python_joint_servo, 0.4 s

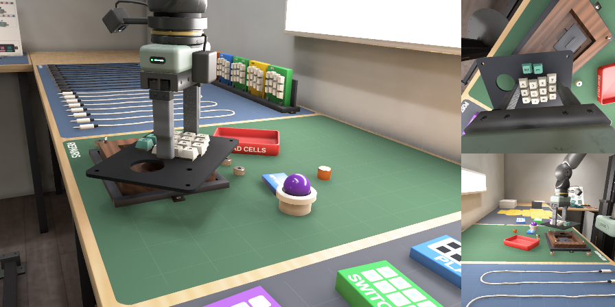R joints 71 23 -2 121 1 36 57, 164 -409 75, 0 -1 -100, 74 -67 0, 75. Torso joints 482. Base. Camera -315 -247 235, 84 -42 -34, -43 -90 3
arm.servo_j([1.244, 0.403, -0.037, 2.110, 0.025, 0.623, 1.003])
arm.gripper.move(0.075)
torso.move(0.482)
base.move(0.000, 0.000, 0.000)

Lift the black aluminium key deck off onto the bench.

arm.servo_j([1.320, 0.407, -0.210, 2.134, 0.132, 0.611, 1.227])
arm.gripper.move(0.065)
